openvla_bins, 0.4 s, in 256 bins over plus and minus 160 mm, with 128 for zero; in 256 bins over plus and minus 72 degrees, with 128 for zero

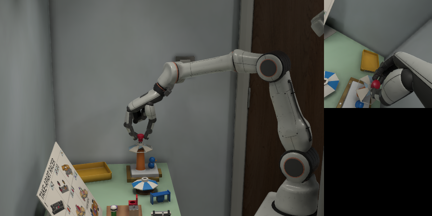R -88 110 2031, 0 96 26, -100 -3 9, 21, tips 21 44 176, 34 87 178, 9 85 178, -14 60 80, -31 60 73. Camera 1581, 1 -96 -26

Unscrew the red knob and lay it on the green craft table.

129 126 127 129 96 121 11 128 128 128 128 128 128 128 128 128 128 128 128 128 128 128
